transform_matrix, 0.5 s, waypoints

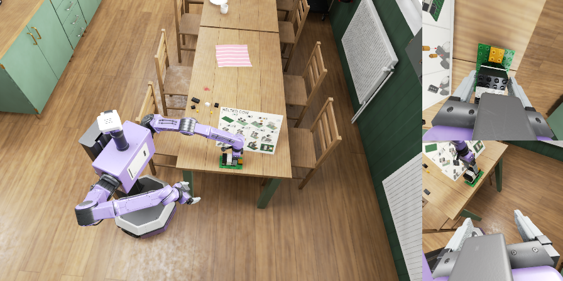R 505 -71 1091, 31 57 -76, 88 -48 0, 94. L 607 370 820, 0 0 -100, 35 -94 0, 71. Base. Camera 772 -557 2431, -19 51 -84, 91 40 4
right matrix: 0.366 0.878 0.308 0.505 0.669 -0.479 0.568 -0.071 0.646 -0.002 -0.763 1.091; gripper: 0.094
left matrix: 0.935 0.355 0.003 0.607 0.355 -0.935 0.003 0.370 0.004 -0.002 -1.000 0.820; gripper: 0.071
base: 0.000 0.000 0.000

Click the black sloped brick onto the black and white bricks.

right matrix: 0.366 0.878 0.308 0.506 0.670 -0.479 0.568 -0.070 0.646 -0.002 -0.763 1.091
left matrix: 0.980 0.201 0.005 0.530 0.201 -0.980 0.003 0.384 0.006 -0.001 -1.000 0.867
base: 0.000 0.000 0.001
